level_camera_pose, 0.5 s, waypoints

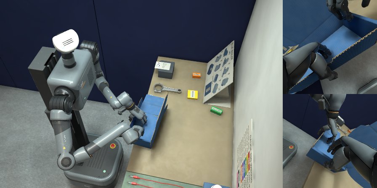R -70 1509 910, 2 100 4, 32 -4 95, 36, tips 17 22 123, 26 73 125, 6 75 125, -15 75 121. L -68 1583 1072, -12 99 3, -94 -13 30, 65, tips 17 -6 123, 27 -89 125, 6 -86 124, -16 -82 121. Base. Camera 2406, -2 77 64, 100 2 0
R483877478502600504532496595036t500500500i500500500m500500500r500500500 L483896518488599503406487530065t500500500i500500500m500500500r500500500 B500500500

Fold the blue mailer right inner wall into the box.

R482878474500600500532500595032t500501500i500498500m500496500r500496500 L482898518485599505406484531064t500499500i500501500
